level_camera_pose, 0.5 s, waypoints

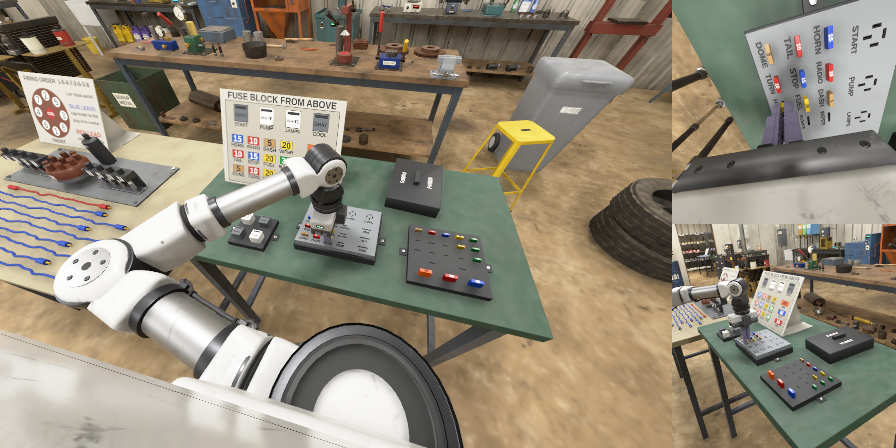R -21 480 357, 0 100 0, 24 0 97, 4. Base. Camera 541, 0 77 64, 100 0 0
R495620339500600500524500597004 B500500500

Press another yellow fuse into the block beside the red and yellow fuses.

R495623339500600500524500597000
